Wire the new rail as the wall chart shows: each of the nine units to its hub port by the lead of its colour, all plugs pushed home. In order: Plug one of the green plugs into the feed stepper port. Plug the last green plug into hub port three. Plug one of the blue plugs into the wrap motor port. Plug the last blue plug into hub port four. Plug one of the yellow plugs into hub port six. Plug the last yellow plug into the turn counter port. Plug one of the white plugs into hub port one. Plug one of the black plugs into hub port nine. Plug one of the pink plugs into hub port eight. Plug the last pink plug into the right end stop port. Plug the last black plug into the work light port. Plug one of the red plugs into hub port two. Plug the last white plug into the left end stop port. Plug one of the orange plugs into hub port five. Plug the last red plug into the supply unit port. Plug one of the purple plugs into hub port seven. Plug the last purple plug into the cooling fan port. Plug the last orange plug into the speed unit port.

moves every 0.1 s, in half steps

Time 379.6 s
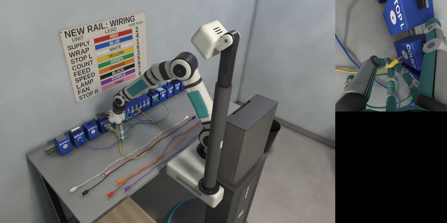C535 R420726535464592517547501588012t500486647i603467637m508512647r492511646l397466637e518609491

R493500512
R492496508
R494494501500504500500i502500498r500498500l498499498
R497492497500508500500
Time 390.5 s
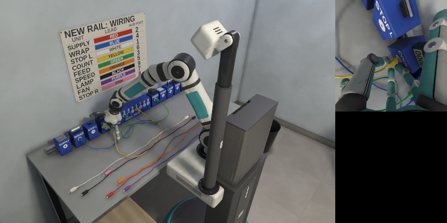C535 R416725536465590526557499582018t500483646i613463629m510514647r490514647l387463629e516610490

Rt500504500m497496500r503496500
Rt500504500m497496500r503496500
Rt500499500m500499500r503496500
Rt500499500r503495500
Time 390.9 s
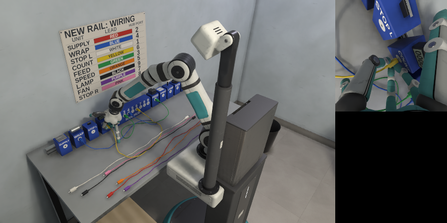C535 R416725536465590526557499582013t500484647i613463629m508512648r493510647l387463629e516610490

Rr503495500
Rt500502499m499498499r501498499
Rt500507496i499501501m496494496r503496496l502501501
Rt500512493i496502504m493491494r506493493l505502504
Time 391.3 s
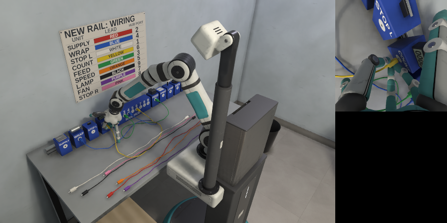C535 R416725536465590526557499582010t500485646i612464630m508511647r494508647l389464630e516610490

Rt500514492i493502506m492489493r507490492l506502505
R502498500t500513493i492502506m493490494l506502505
Ri493502506l506502505
Ri494502505l506502505
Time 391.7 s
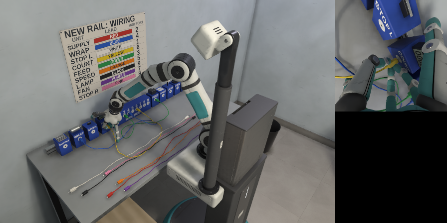C535 R416725536465590526557499582009t500486646i603466637m507510646r494508646l395466636e516610490

Ri494502504m494490494l506502504
Ri496501502l506502504
Ri499500500l507502504
Rl507502504
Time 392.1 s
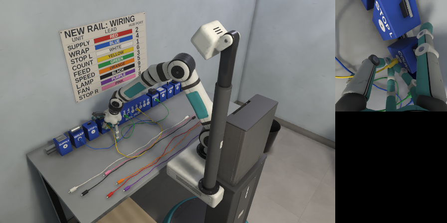C535 R416725536465590526557499582009t500486646i596468642m507510646r494508646l403469641e516610490

Rl507502504
Rl507502504
Rt500519488i505499497m490484489r511485488l503501501
R504498501t500527480m486478482r516478481
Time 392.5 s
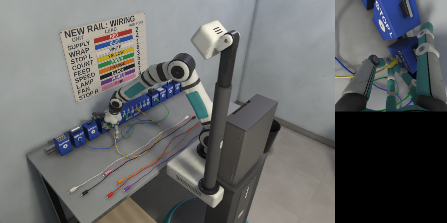C535 R416725536465590526557499582008t500486646i597468642m507510646r494508646l410471644e516610490

R503498503t500528479i504499498m484478481r516478480
R497498505l500500501
R494498508l501500501
R492496510i498501501
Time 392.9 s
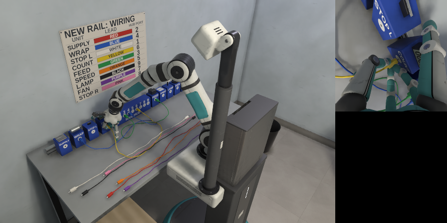C535 R416725536465590525557499582007t500486645i600467640m505509646r494507646l409470644e515610490

R491496513i497501502
R487496514i496502502
R487496514
Ri497501502
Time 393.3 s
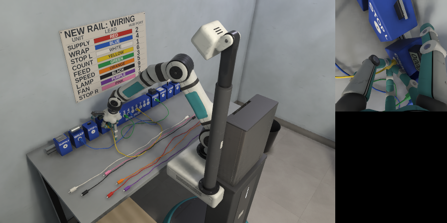C535 R414725538465590525557499582005t500488644i595469642m501508644r491505646l410471645e514611491

Ri496501502m490480483
hold
hold
R499498504t500524482i502499499m491482485r517482482l498500499
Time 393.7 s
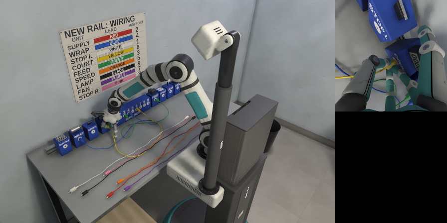C535 R414725538465590526557499582006t500487645i592470644m501509644r491506646l410471645e514611491

Rt500513491i511497494m498491493r510492491l489497494
Rt500499499i518494488m506503500r501504498l484495490
R499496504t500494502i515495489m509507502r498509500l484495489
R501490504t500494502i509497492m510508503l488496491
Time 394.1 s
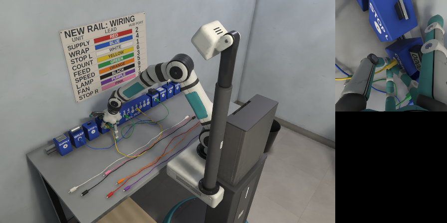C535 R414725537465590526557498582014t500483646i608465633m502511643r488511646l395466635e514611491

R503484503i505499496m511508504r500506501l491497493
R504474501t500496500i504499496m514510504r499504500l494498495
R508466498t500499500i504499496m514509504r500502500
R524460498496506501500t500497500m516511504r498503500
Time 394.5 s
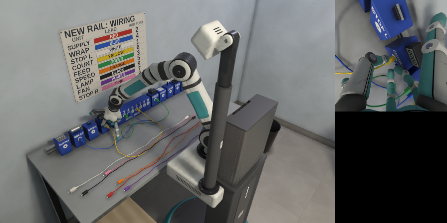C535 R415721537465590526557499582024t500479646i610465632m506517645r488516646l388464630e517609490

R544458502492514500500i504499496m515509503
R566468511487524499500i504499496m503501500l498499498
R587476520485534499500m497496499
R604484530484542500500i504498496m494495499
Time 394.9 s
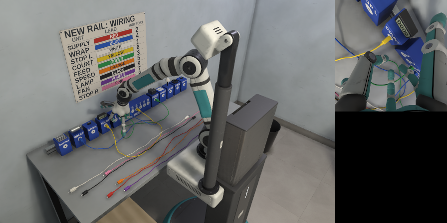C535 R429714539469592524571505570034t500477647i610465632m518522647r486518646l388464630e528604487

R614488536481548498500l499500499
R619494539481554496500
R621498540483556496500m499499500
R622500542485556497500
